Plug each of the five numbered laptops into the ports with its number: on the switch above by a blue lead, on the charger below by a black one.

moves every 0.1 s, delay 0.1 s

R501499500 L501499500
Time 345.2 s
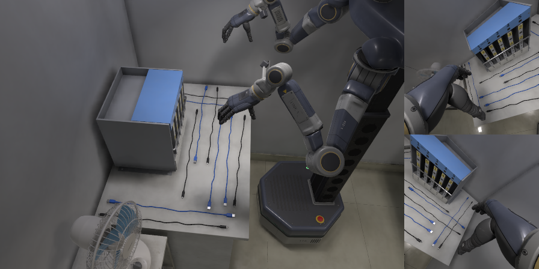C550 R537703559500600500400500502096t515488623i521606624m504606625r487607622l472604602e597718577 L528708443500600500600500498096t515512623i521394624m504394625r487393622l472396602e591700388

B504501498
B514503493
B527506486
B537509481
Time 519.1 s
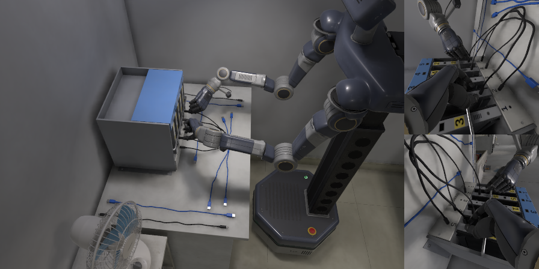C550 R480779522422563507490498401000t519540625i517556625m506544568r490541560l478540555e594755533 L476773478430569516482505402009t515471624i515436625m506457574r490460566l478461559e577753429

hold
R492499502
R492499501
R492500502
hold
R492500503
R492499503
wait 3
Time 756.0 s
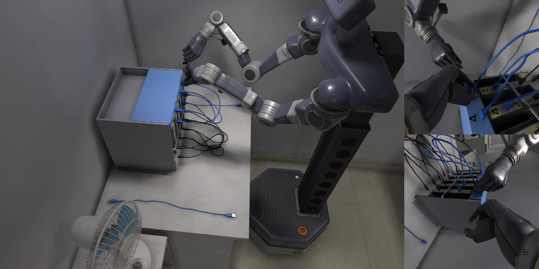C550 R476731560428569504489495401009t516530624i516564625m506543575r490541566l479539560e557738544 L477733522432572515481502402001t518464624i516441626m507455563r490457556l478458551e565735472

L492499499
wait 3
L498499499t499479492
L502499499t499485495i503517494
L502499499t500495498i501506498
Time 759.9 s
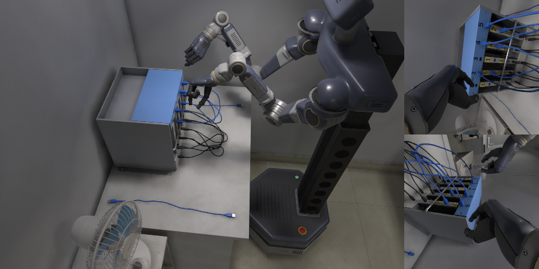C550 R479720542427568504489495401009t516530624i516564625m506543575r490541566l479539560e557740536 L489721471469580449587502450011t515471625i516435626m506456574r490460566l478461559e574738475

R503497490500501500500 L507506474501481500500
R502498490 L507506474501482499500
R502498490 L507507474501482499500
R502499490500500501500 L508509474500481500500e501502498
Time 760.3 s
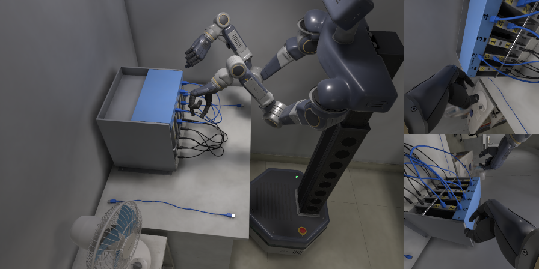C550 R480720538427568505488495401009t516530624i516564625m506543575r490541566l479539560e558741534 L492724459485581444597502477011t515471625i516435626m506456574r490460566l478461559e573739473

R502499490 L508510474500481500500
R502499490 L508511475501482500500
R502500490 L509512474501482500500
R502500490 L510513474500482500500
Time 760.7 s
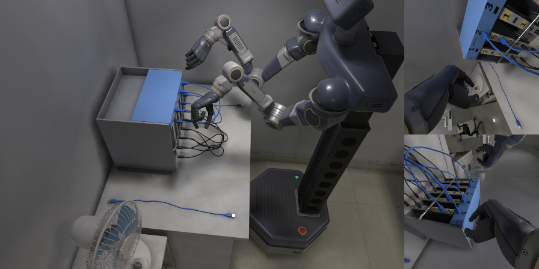C550 R480720534427568505488494401009t516530624i516564625m506543575r490541566l479539560e559741533 L495728449500582443600502502011t515471625i516435626m506456574r490460566l478461559e574740472

R502500490 L510514474500482500500
R502501490 L510515474501481500500
R502502490 L510516474501481500500
R501502490 L511518474500482500500
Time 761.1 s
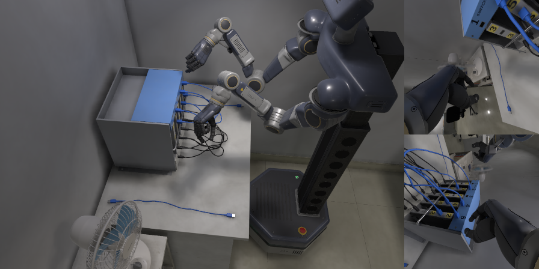C550 R481720530427568505488494401009t516530624i516564625m506543575r490541566l479539560e560743531 L500734438516583446595502531011t515471625i516435626m506456574r490460566l478461559e574743469

R501501490 L512519474500482500500
R502502490 L512520474500481500500
R502502490e503503492 L512521474500481500500
R501502490500500501500 L513523474500482500500
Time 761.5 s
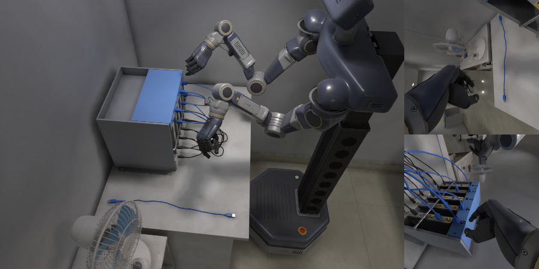C550 R481721526427568505488494401009t516530624i516564625m506543575r490541566l479539560e561744530 L505743426530583453582502557011t515471625i516435626m506456574r490460566l478461559e574746464

R501503490 L513524474500482500500
R501503490 L514525473500482500500e500503493
R500503490 L514527474500482500500
R500503490 L514528474499481500500
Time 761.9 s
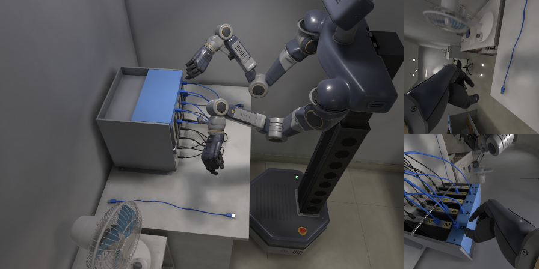C550 R481723522426567505488494401009t516530624i516564625m506543575r490541566l479539560e563745527 L511754415543583464563502578011t515471625i516435626m506456574r490460566l478461559e574748460

R500503491 L514529474500481500500
R500503491 L515531474500482500500
R499504491 L515532474500482500500
R499504492 L514529476500484499500
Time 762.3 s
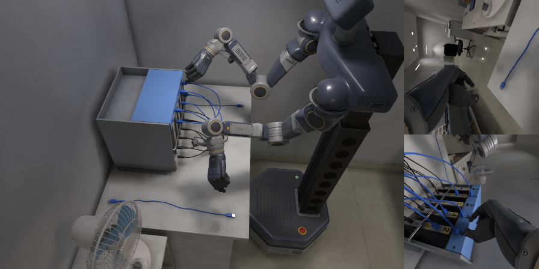C550 R480724518426567505488494401009t516530624i516564625m506543575r490541566l479539560e565746526 L518768404552582477538502593011t515471625i516435626m506456574r490460566l478461559e574750456

R499503493500501500500 L512526480500486499500
R499502495 L509520485500490500500
R500501496 L507513490500493500500
L504506495
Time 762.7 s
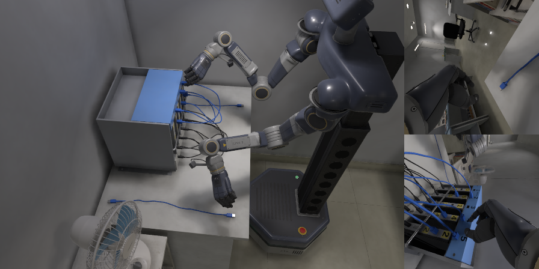C550 R479726514426567506487494401009t516530624i516564625m506543575r490541566l479539560e566747525 L523779395556582489517502599011t515471625i516435626m506456574r490460566l478461559e571751453

hold
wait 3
L501500500
hold
hold
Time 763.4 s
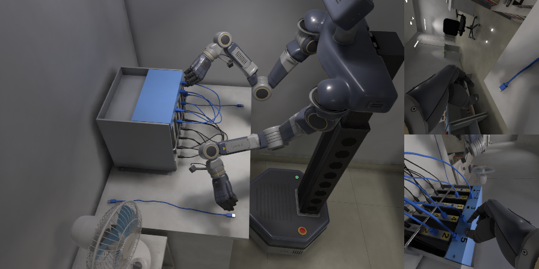C550 R479726514426567506487494401009t516530624i516564625m506543575r490541566l479539560e566747524 L524781394557582490514502599011t515471625i516435626m506456574r490460566l478461559e571751452

hold
hold
hold
R501500501 L501499501
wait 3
L497520502499500495500
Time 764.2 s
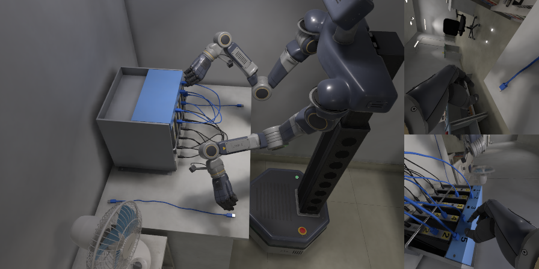C550 R479726514426567506487494401009t516530624i516564625m506543575r490541566l479539560e566747524 L524781394557582490514502599011t515471625i516435626m506456574r490460566l478461559e571751452

L493540503498500489500e484494499
L492545503498501487500e478492497
L492542502498501489500e477491493
L496535501499501494500
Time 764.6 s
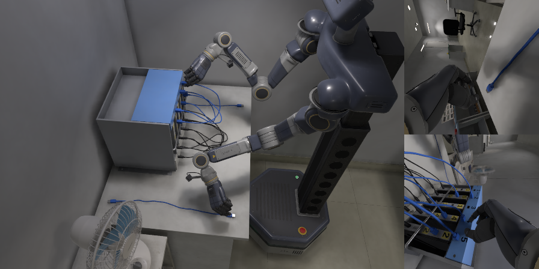C550 R479727514426567506487494401009t516530624i516564625m506543575r490541566l479539560e566747524 L521797395569571488515502599011t515471625i516435626m506456574r490460566l478461559e565749451

L499526501500501498500
L501517501500500499500
L501510501
L501505501
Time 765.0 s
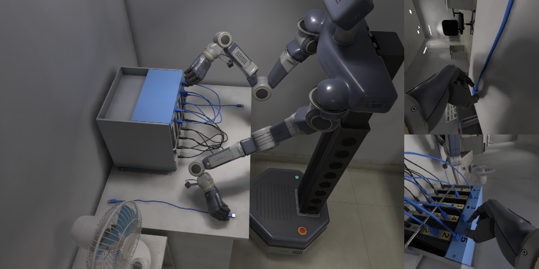C550 R479726514426567506487494401009t516530624i516564625m506543575r490541566l479539560e566747524 L520807395572568487516502599011t515471625i516435626m506456574r490460566l479461559e560747448

Lt501501500
Lt502501500
Lt502495500i501506500
hold
L502502500i501507500
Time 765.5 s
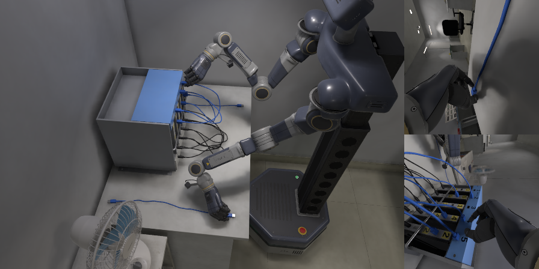C550 R479726514426567505487494401009t516530624i516564625m506543575r490541566l479539560e566747524 L520808396572568487516503599011t513471624i515435626m506456574r490460566l478461559e559747448

Lt501495500i501509499
Lt501495500i501510499
Lt501495500i501511499
Lt501497500i502512498
